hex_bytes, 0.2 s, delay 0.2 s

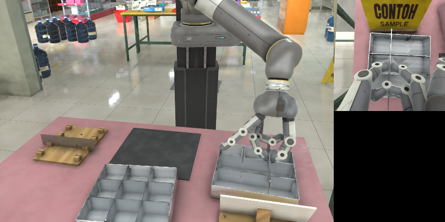R 268 461 647, -12 91 -39, -96 0 29, 0, tips 0 -10 175, 30 123 159, 0 11 174, -30 -25 119. Camera 1350, -2 44 90, 100 4 0

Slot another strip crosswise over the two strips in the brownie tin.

7E380383A7F38307FAFFF800800800800800800800800800800800800
